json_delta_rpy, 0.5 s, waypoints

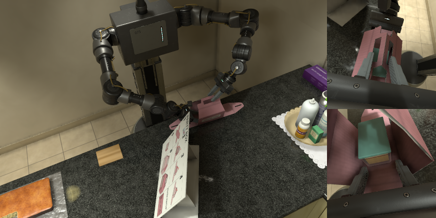R 553 107 17, 3 77 -63, 100 -3 0, 60. L 556 190 143, -2 -70 -71, -100 3 0, 34. Camera 1531 -329 1217, -67 17 -72, 34 93 -10

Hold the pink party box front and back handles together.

{"right": {"position": {"x": -0.1, "y": -0.6, "z": -4.5}, "rotation": {"roll": -0.6, "pitch": 0.1, "yaw": 0.0}}, "left": {"position": {"x": 0.9, "y": 0.5, "z": -5.3}, "rotation": {"roll": -0.1, "pitch": 0.3, "yaw": -0.1}, "grip": 0.12}}
